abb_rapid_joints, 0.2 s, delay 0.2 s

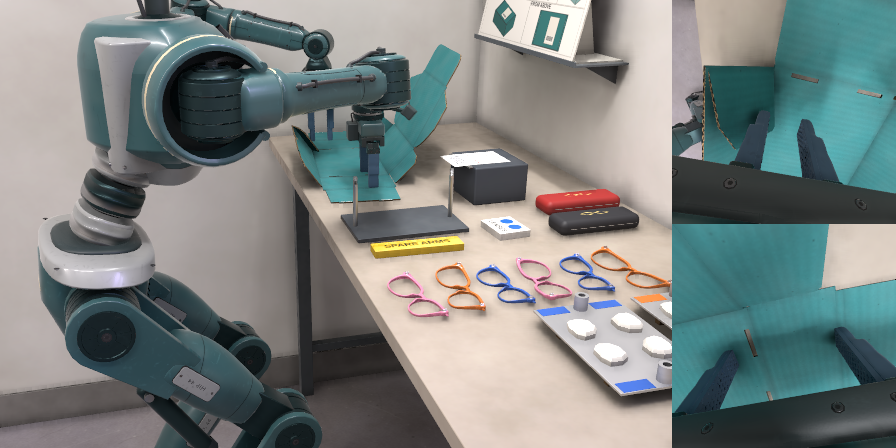R joints 89 -10 -99 62 -87 82 -91, 461 123 15, 1 0 -100, -29 -96 0, 100. L joints 112 64 -121 103 97 -77 -72, 445 344 50, 1 0 -100, 96 -29 1, 30. Torso joints 255. Base. Camera -207 -1229 484, 37 85 -36, 91 -40 -1
T_ROB_R: MoveAbsJ [89.1,-10.5,-98.8,62.0,-87.2,82.0,-90.8], vmax, fine, tool0;
T_ROB_R: g_MoveTo 99.6;
T_ROB_L: MoveAbsJ [112.0,63.9,-120.6,102.6,97.2,-77.3,-71.7], vmax, fine, tool0;
T_ROB_L: g_MoveTo 29.8;
Set_torso [255.2];
Set_base [0.0,0.0,0.0];

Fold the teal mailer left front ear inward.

T_ROB_R: MoveAbsJ [87.4,-10.9,-100.0,61.0,-87.7,80.9,-90.8], vmax, fine, tool0;
T_ROB_R: g_MoveTo 100.0;
T_ROB_L: MoveAbsJ [113.4,57.8,-116.9,87.2,102.7,-83.3,-81.2], vmax, fine, tool0;
T_ROB_L: g_MoveTo 71.3;
Set_torso [254.2];
Set_base [0.0,-0.1,0.0];
